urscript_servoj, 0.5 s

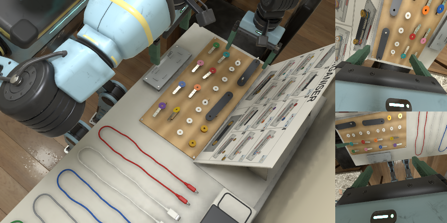R joints 144 6 -79 88 -68 104 -94, 431 34 273, 0 0 -100, 0 -100 0, 110. L joints 122 45 -87 87 99 -91 -47, 566 257 80, -7 -14 -99, -100 -2 8, 110. Torso joints 338. Base. Camera 660 -363 813, -23 40 -89, 84 53 2
servoj([2.5149, 0.1099, -1.3768, 1.5273, -1.1830, 1.8088, -1.6389]) # right
rq_move(0) # right
servoj([2.1293, 0.7896, -1.5173, 1.5124, 1.7264, -1.5873, -0.8168]) # left
rq_move(0) # left
set_torso([0.338])
set_base([0.000, 0.000, 0.0000])

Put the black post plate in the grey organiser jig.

servoj([2.5233, 0.1081, -1.3723, 1.5210, -1.1792, 1.8146, -1.6401]) # right
servoj([2.2586, 0.7195, -1.6517, 1.4860, 1.6964, -1.5724, -0.8724]) # left
set_torso([0.334])
set_base([0.000, 0.000, 0.0001])
